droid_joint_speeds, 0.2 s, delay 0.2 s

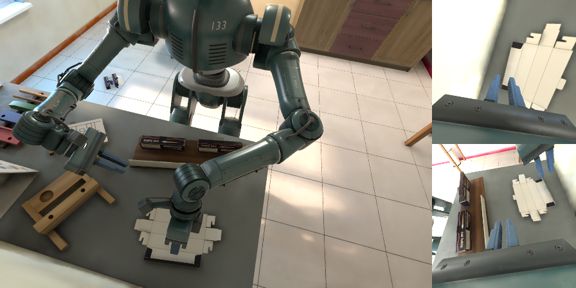R joints 50 32 -35 86 -85 92 -59, 496 -109 151, -11 72 -68, 99 15 0, 10. L joints 77 23 -80 74 -120 71 -32, 637 96 97, 44 -8 -90, -90 -12 -43, 18. Torso joints 367. Base. Camera 716 186 680, -57 -10 -82, -24 97 6

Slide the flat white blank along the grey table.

[0.00, 0.01, 0.00, 0.02, 0.00, 0.00, 0.01, 0.91, -0.18, -0.32, -0.04, -0.69, 0.03, -0.33, -0.29, 0.83, 0.000, 0.000, 0.000, 0.00]
